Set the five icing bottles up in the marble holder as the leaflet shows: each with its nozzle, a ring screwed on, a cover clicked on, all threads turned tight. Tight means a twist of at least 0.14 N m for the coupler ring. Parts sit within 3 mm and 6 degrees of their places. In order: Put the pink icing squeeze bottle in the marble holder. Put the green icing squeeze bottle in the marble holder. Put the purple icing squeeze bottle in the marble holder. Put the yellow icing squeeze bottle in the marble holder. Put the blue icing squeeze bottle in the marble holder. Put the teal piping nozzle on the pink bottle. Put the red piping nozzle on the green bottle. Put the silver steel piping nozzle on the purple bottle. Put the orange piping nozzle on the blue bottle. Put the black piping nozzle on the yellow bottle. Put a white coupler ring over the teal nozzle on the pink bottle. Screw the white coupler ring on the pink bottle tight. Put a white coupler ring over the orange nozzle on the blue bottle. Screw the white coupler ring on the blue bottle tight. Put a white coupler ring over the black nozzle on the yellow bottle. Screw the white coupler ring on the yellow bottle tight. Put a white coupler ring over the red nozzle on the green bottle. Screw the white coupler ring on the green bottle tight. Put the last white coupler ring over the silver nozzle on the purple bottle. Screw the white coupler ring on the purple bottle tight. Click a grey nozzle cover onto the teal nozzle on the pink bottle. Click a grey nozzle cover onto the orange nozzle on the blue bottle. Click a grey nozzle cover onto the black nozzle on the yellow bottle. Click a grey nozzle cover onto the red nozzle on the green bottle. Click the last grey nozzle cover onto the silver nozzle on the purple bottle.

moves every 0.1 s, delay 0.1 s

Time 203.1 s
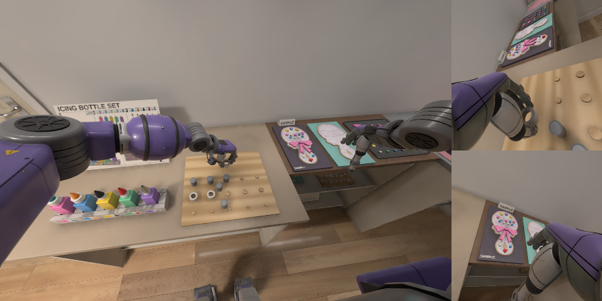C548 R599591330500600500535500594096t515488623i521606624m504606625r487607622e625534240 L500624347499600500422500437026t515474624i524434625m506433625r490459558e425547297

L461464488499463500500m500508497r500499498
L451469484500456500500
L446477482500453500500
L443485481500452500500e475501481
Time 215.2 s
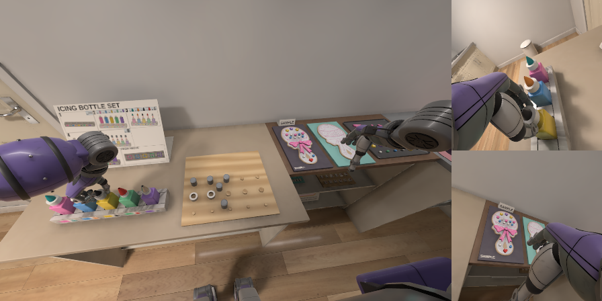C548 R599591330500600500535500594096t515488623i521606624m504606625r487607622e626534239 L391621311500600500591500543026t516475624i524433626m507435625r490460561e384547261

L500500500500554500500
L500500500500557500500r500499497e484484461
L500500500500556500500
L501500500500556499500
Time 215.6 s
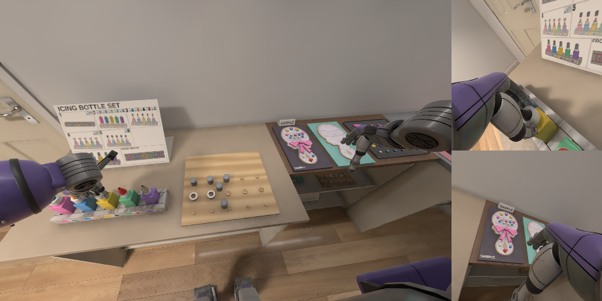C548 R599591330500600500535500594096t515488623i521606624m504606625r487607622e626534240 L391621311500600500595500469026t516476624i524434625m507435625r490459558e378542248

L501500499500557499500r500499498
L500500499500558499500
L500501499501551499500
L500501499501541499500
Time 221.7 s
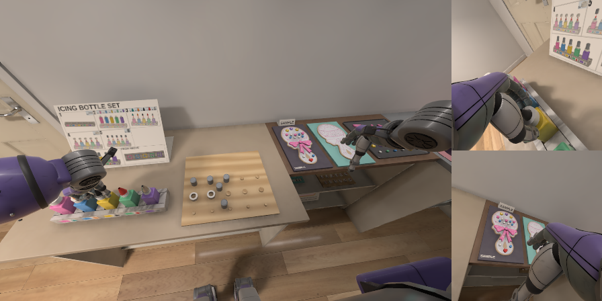C548 R599591330500600500535500594096t515488623i521606624m504606625r487607622e626534240 L391621311500600501600500500039t515481624i524426625m507426625r490460566e379543250

L501501499498454500500e514509528
L501501500499467500500
L501500500500482500500
hold
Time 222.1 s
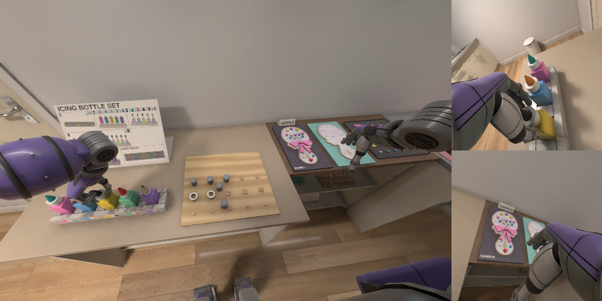C548 R599591330500600500535500594096t515488623i521606624m504606625r487607622e626534239 L391621311500600500584500555039t515481624i524426625m507426625r490460566e384547261

hold
hold
Lt500495500i500505500m500505500
hold
Lt500495500i500505500m500505500
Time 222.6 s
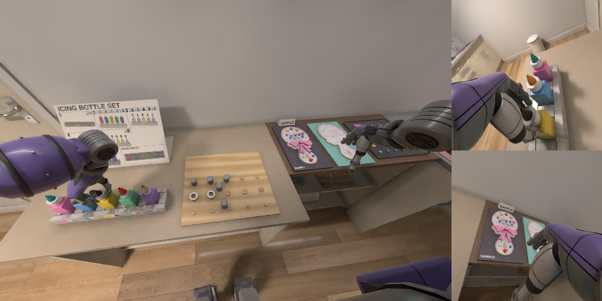C548 R599591330500600500535500594096t515488623i521606624m504606625r487607622e626534239 L391621311500600500583500556038t515480624i524427625m507427625r490460566e385547262

Lt500501500i500505500m500505500
Li500505500m500505500
Li500501500m500505500
Lt500497500i499501500m500501500
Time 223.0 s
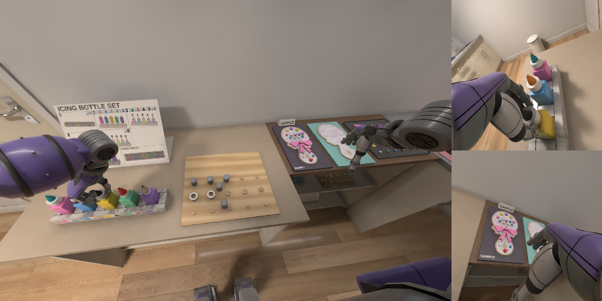C548 R599591330500600500535500594096t515488623i521606624m504606625r487607622e626534240 L391621311500600500583500556030t515479625i524433626m507433625r490460566e385547262

Lt501490498i499503499m500502499r500500499
Lt501484497i499506498m499504498r500500497
Lt501486497
L500500500500504500500i499507498m500506497r500500497
L500500500500514500500m500506498r500500497
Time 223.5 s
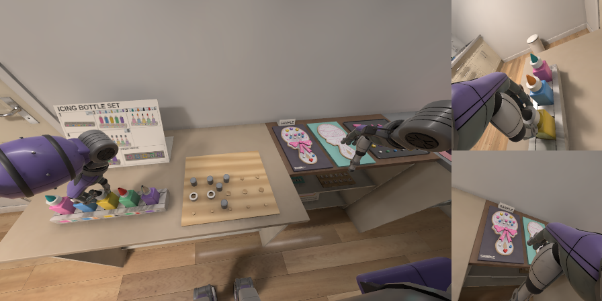C548 R599591330500600500535500594096t515488623i521606624m504606625r487607622e626534239 L391621311500600500583500556027t515476624i524433625m506434625r490460563e385547262

L500500500500528500500i499508498
L500500500500542500500r500500497
L500500500500552500500t500486497m500506498r500499497e485487470
L500500500500555500500i499509498
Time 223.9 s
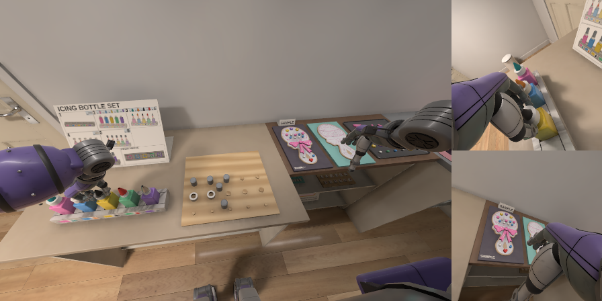C548 R599591330500600500535500594096t515488623i521606624m504606625r487607622e626534239 L391621311500600500599500513027t515476624i524434625m506435625r490460560e382545256

L500500500500557500500r500499498
L500501499500558500500r500499498
L500501499500558499500
L500501499500556499500
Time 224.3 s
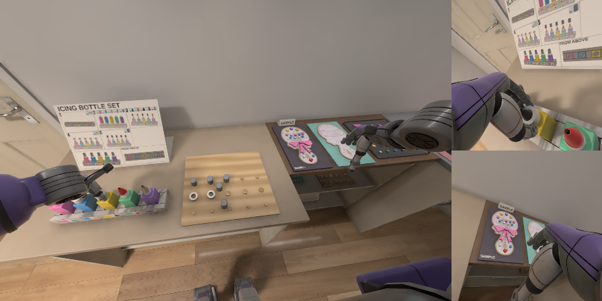C548 R599591330500600500535500594096t515488623i521606624m504606625r487607622e626534240 L391622311499600500577500436027t515476624i524434625m506435625r490458557e376540240

L500501499501552499500
L500501499501542499500
L500501499500534499500
L500501499500530499500
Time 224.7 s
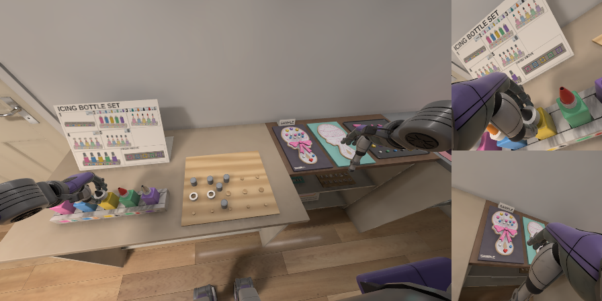C548 R599591330500600500535500594096t515488623i521606624m504606625r487607622e626534240 L392622311500600500519500402027t515476624i524434625m506435625r490458556e374535227

L499501499500528499500
L499501500500526500500
L499501500500524500500
L499501500500524500500
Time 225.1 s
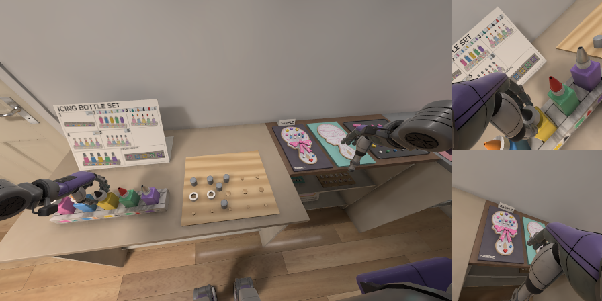C548 R599591330500600500535500594096t515488623i521606624m504606625r487607622e626534240 L391622311500600500481500402027t515476624i524434625m506435625r490458556e374535225

L499501500500525500500
L500501499499528500500
L500501499499532500500
L500501500500535500500
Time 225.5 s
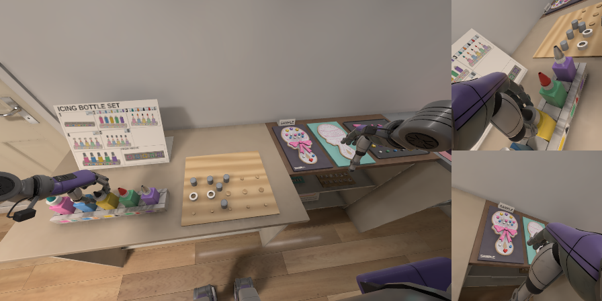C548 R599591330500600500535500594096t515488623i521606624m504606625r487607622e625534240 L391622311500600499446500416027t515476624i524434625m506435625r490458556e374536228

L500501500500542500500
L500501500500550500500e507510538
L500501500500555500500t502485497r500499499
L500501501500557500500
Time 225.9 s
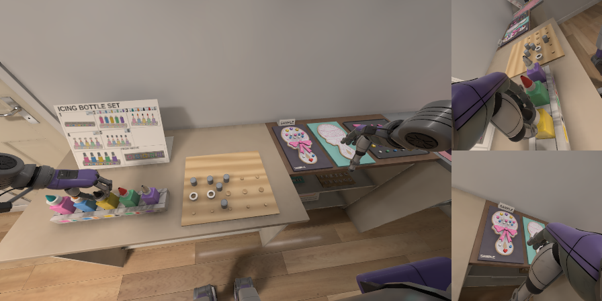C548 R599591330500600500535500594096t515488623i521606624m504606625r487607622e626534240 L391622311500600500407500463027t515476624i524434625m506435625r490458556e376539239

L500501500499558501500e518510552
L500501500499558501500
L499501500499557501500
L499501500499558501500e521502537
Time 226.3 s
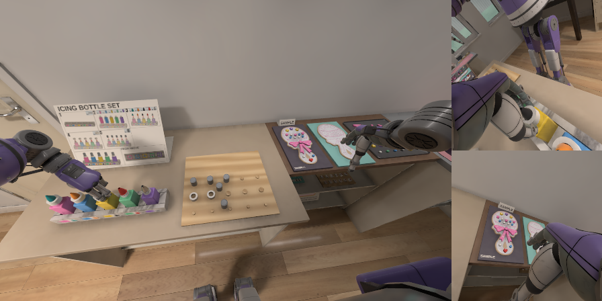C548 R599591330500600500535500594096t515488623i521606624m504606625r487607622e625534240 L391622311501600501410501543026t515476624i524434625m506435625r490457555e382543259

L499501500500552502500
L499500500500543502500
L499500500499528501500
L499501500499513501500
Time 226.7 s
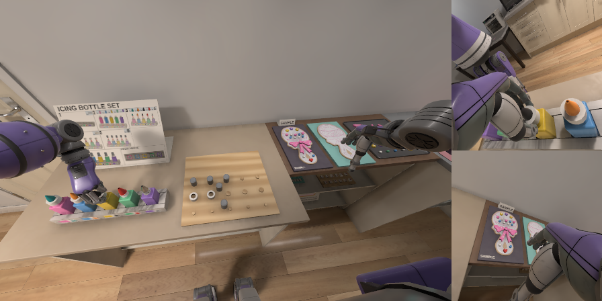C548 R599591330500600500535500594096t515488623i521606624m504606625r487607622e625534239 L391622311500600500457500590027t515476624i524434625m506435625r490457555e389544270

hold
hold
L499500499500499500500t501490498i499506499m500504499
L499500500500497500500t500497500i500502500m500501500
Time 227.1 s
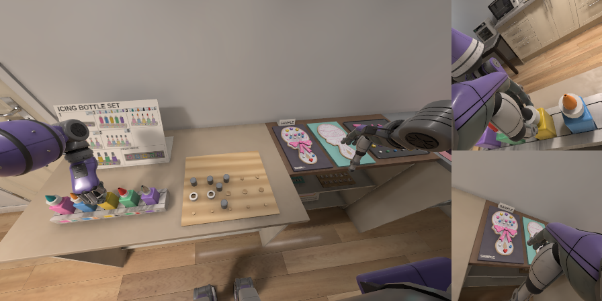C548 R599591330500600500535500594096t515488623i521606624m504606625r487607622e625534240 L391622311500600500462500592027t515476625i524434625m506435625r490457555e390544271

L500501500500490500500t500501500i500499500m500499500
L500501500500481500500t500501500i500499500m500499500
L500501499500465500500t501501500i500498500m500498500e492500488
L499500500500451500500t501502500i500497500m500497500
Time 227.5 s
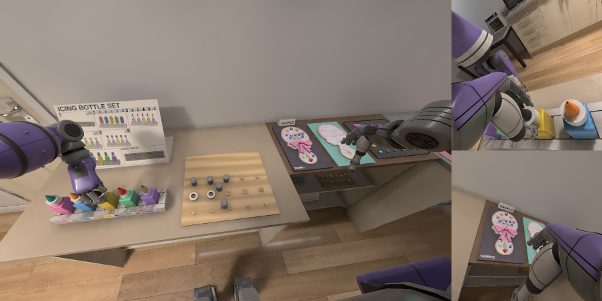C548 R599591330500600500535500594096t515488623i521606624m504606625r487607622e625534239 L391622311500600500445500583030t515478625i524433626m506433625r490457555e389544270

L499500500500444500500t500505500i500493500m500493500r500501502
L500500500501443499500t500503500m500493500r500502506e479495460
L500499500501443500500t500501500r500503507
L500499500501443500500i499499500m500499500r500502506
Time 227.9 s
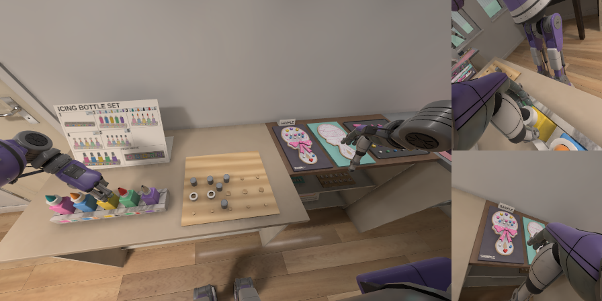C548 R599591330500600500535500594096t515488623i521606624m504606625r487607622e626534240 L391622311499600500402500520040t515482625i524426626m506426626r490459559e382544258

L500499499501442499500r500501505
L500499500501444499500
L500499500501448499500
L501500500501454500500
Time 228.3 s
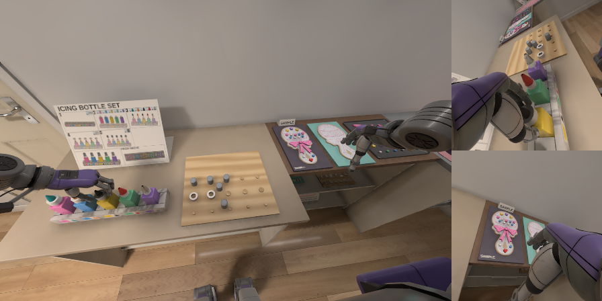C548 R599591330500600500535500594096t515488623i521606624m504606625r487607622e626534240 L391622311499600499418499443040t515481625i523426626m506426626r490460565e376539239

L501500499501461500500r500500501
L501499500501468500500
L501499500501474499500
L501499501501476499500
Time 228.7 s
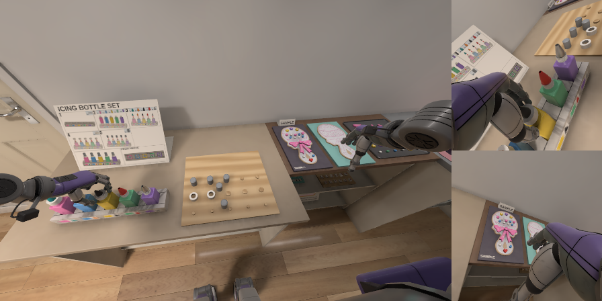C548 R599591330500600500535500594096t515488623i521606624m504606625r487607622e626534240 L391622311499600499458499409040t515481625i523426626m506426626r490460566e374536228

L501500500500476500500
L501499500500476500500
L501500500500474500500
L500500500500473500500
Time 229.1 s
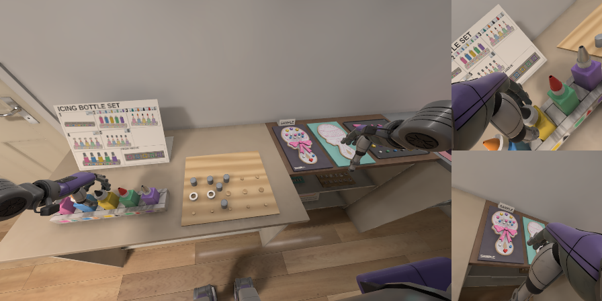C548 R599591330500600500535500594096t515488623i521606624m504606625r487607622e626534240 L391622311500600499491499400040t515481625i523426626m506426626r490460566e374535225

L500500501501472500500
L499500501501469500500
L500500501500458500500e501505519
L500500501500448500500
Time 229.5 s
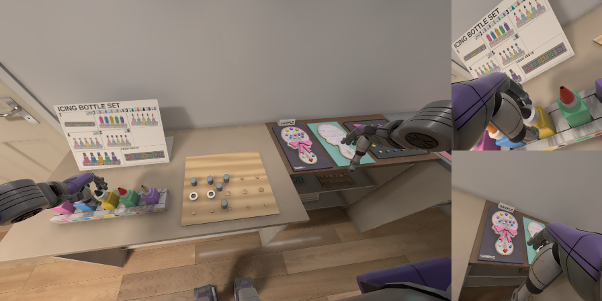C548 R599591330500600500535500594096t515488623i521606624m504606625r487607622e626534240 L391622311501600500534500406040t515481625i523426626m506426626r490460566e374536226

L500498502500444501500
L500501500499443501500
L500501500499443501500e511514547
L501501499499443500500
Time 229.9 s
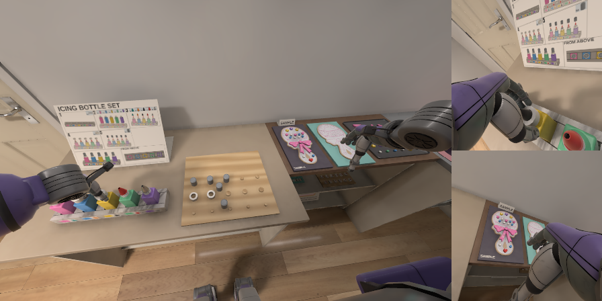C548 R599591330500600500535500594096t515488623i521606624m504606625r487607622e626534240 L391622311500600501591500458040t515481625i523426626m506426626r490460566e376541240

L501500500499442500500
L501500500499446500500
L501500500498453500500e515510529
L501500499498465500500
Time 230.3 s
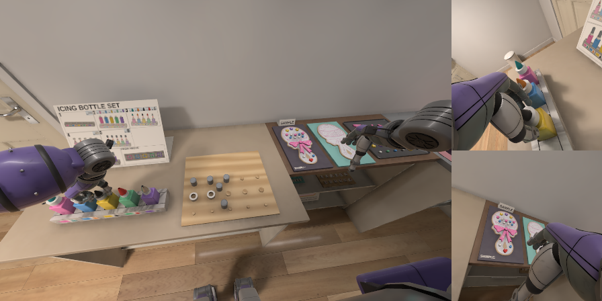C548 R599591330500600500535500594096t515488623i521606624m504606625r487607622e626534239 L391622311500600501594500535040t515481625i523426626m506426626r490460566e382547256

L501500500499481500500
hold
L499500500500499500500
hold
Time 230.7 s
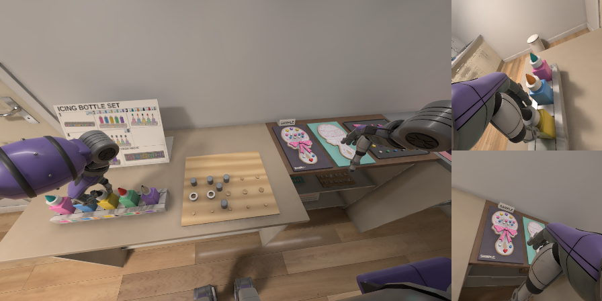C548 R599591330500600500535500594096t515488623i521606624m504606625r487607622e626534240 L391622311500600500583500556040t515481625i523426626m506426626r490460566e385549262

Lt500495500i500505500m500505500
Lt500494500i500506500m500506500
Lt500494500i500506500m500506500
Lt500499500i500506500m500506500
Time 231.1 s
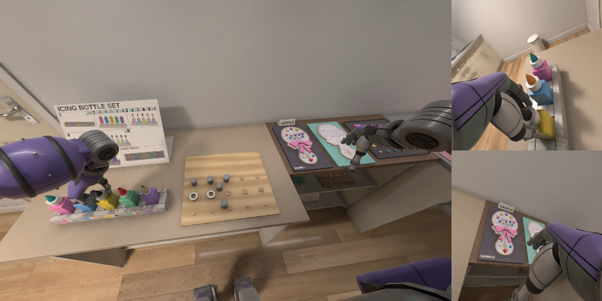C548 R599591330500600500535500594096t515488623i521606624m504606625r487607622e626534239 L391622311500600500583500556031t515477625i523431626m506430626r490460566e385548261

Li500504500m500506500
Li500501499m500506499
Lt500494499i500503499m500502499
Lt501480495i499509498m500506497r500499498
Lt502471491i498514496m500510495r500500497
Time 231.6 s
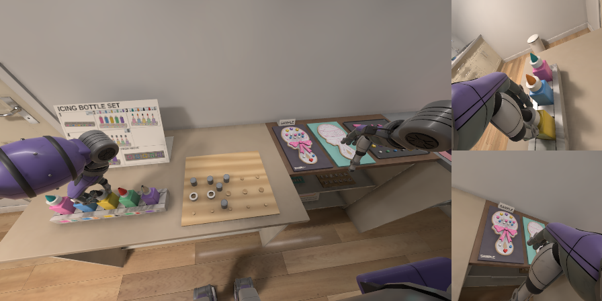C548 R599591330500600500535500594096t515488623i521606624m504606625r487607622e626534240 L391622311500600500583500556029t515478625i524433625m506435626r490460566e385548262

Lm500511495
L500500500500504500500i498514496m499512495r500500497
L500500500500514500500t503473492r500500497
L500500500500526500500t503473491i498515496m499513495
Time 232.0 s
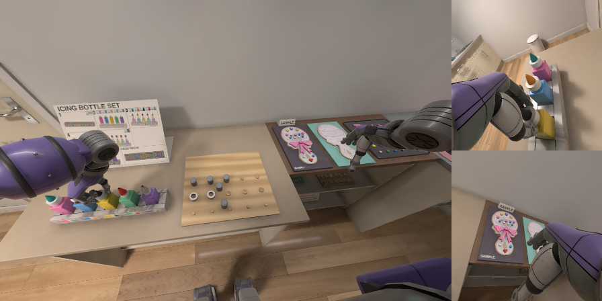C548 R599591330500600500535500594096t515488623i521606624m504606625r487607622e626534239 L391622311500600500584500555025t515475624i524434626m506435625r490460563e385548261

L500500500500541500500t503472491i498515495r500500497
L500500500500552500500t503471490i498516495e484486469
L500500499500556499500t503467488i497518494m500515494r500499497
L500500500500556499500t503465487m500516493
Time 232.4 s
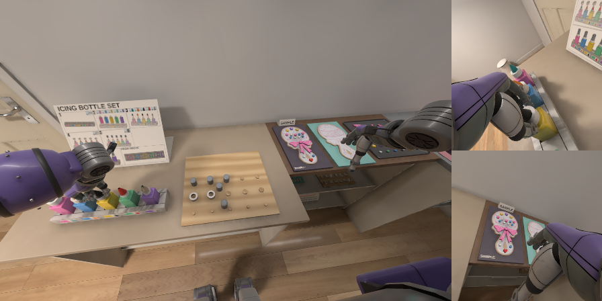C548 R599591330500600500535500594096t515488623i521606624m504606625r487607622e626534239 L391622311499600500600501504025t516475625i524435626m505436625r490460559e380545253

L500500500501558499500r500499498
L501500499501557499500m500515493r500499498
L501501499500557500500i498519493
L500501499500554500500
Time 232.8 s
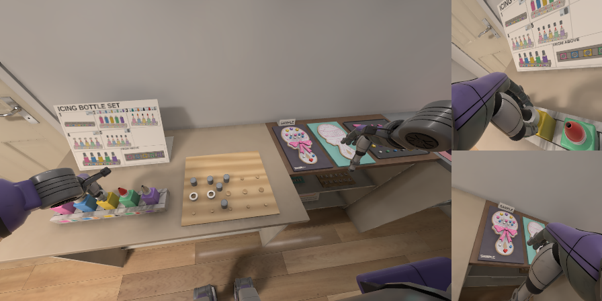C548 R599591330500600500535500594096t515488623i521606624m504606625r487607622e626534240 L391622311500600500571500430025t516475625i523434626m506436625r490458557e375539235

L500501498500543499500
L500501498500533498500
L500501499500530499500
L499501499500528499500
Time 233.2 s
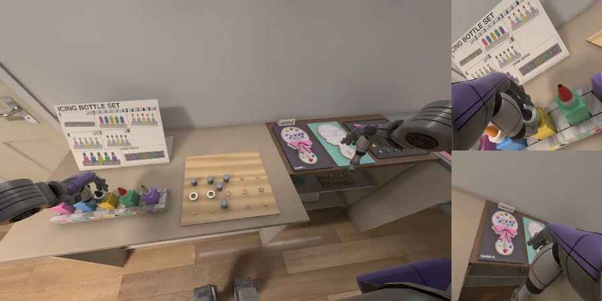C548 R599591330500600500535500594096t515488623i521606624m504606625r487607622e626534240 L392622311499600499515500401024t516475625i525435626m506436625r490458556e374535226

L499501499500526499500
L499501500500524499500
L499501500500523499500
L499501500500523500500
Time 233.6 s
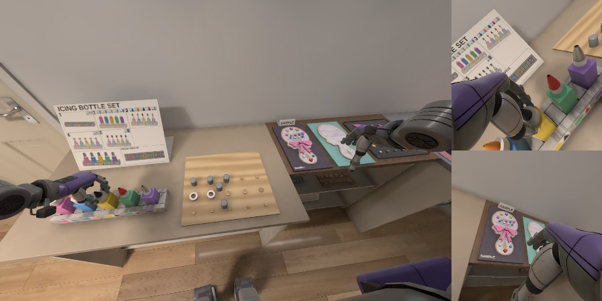C548 R599591330500600500535500594096t515488623i521606624m504606625r487607622e626534240 L391622311500600500476500403024t515475625i525435625m506436625r490458556e374535226

L499501500499526500500
L500501500499532500500
L500501500500536500500
L500501500500541500500
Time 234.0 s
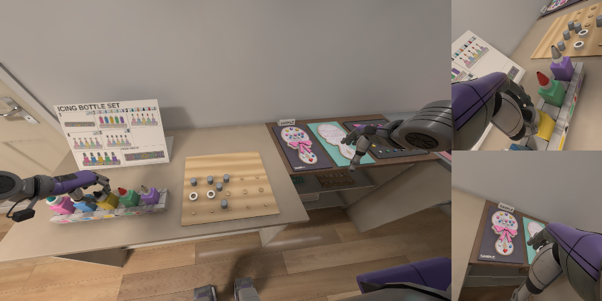C548 R599591330500600500535500594096t515488623i521606624m504606625r487607622e625534240 L391622311500600499442500418024t516475625i525435625m506436625r490458556e374537230

L500501500500548500500e506510537
L500501500500551500500
L499500501500545500500
L499501500500535501500
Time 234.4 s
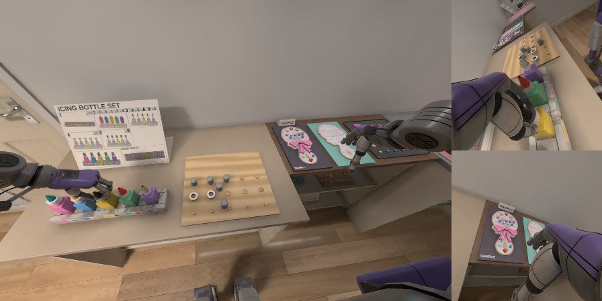C548 R599591330500600500535500594096t515488623i521606624m504606625r487607622e626534240 L391622311501600500405501470024t516475625i525435625m506436625r490458556e377541243

L500500500500526501500
L500500500499521501500
L500501500499518500500
L500501500500518500500e507500517
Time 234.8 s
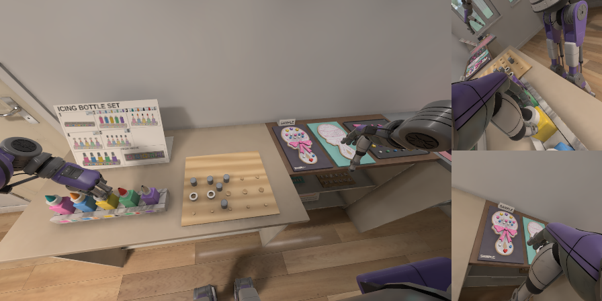C548 R599591330500600500535500594096t515488623i521606624m504606625r487607622e626534240 L391622311500600500401500511024t516475625i525435625m506436625r490458556e380544253

L500501500500519500500
L499500500500519501500
L499501499499519501500
L499501499499516501500
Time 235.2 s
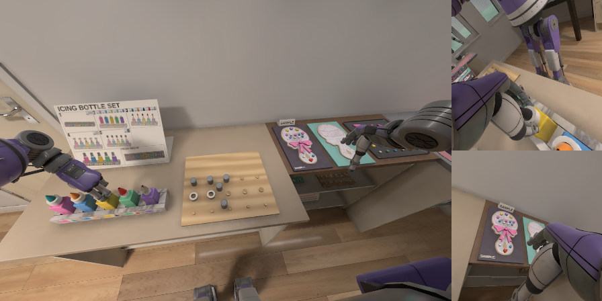C548 R599591330500600500535500594096t515488623i521606624m504606625r487607622e625534240 L391622311501600500407500537024t518475625i524435626m506436625r490458556e383544260

L499501499500512500500
L499501499500508500500t499465486m500513494r500499500
L499501499500507500500
L499501499500507500500t497465486
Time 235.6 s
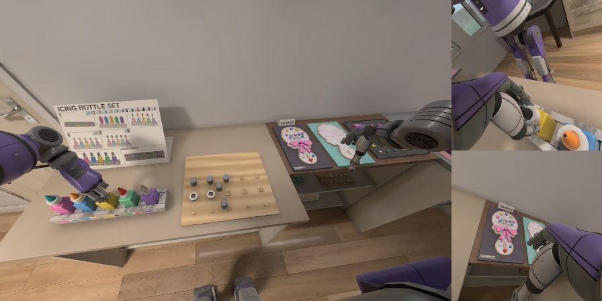C548 R599591330500600500535500594096t515488623i521606624m504606625r487607622e625534240 L391622311500600500415500552024t519475625i524434626m506437625r490458556e385545263

L499501499500507500500
L499501499500506500500
L499501499500506501500
L499501499500507501500t496466486
